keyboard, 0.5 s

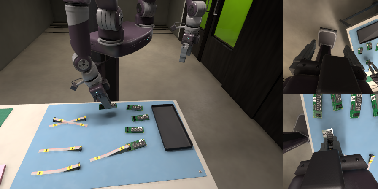R -120 487 574, 35 94 6, 22 -1 -98, 18. L 252 346 825, 0 100 0, -47 0 -88, 94. Camera 556, 4 59 80, 100 -7 0

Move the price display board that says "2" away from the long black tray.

R> a24 f37 w24 q1 j1 x18
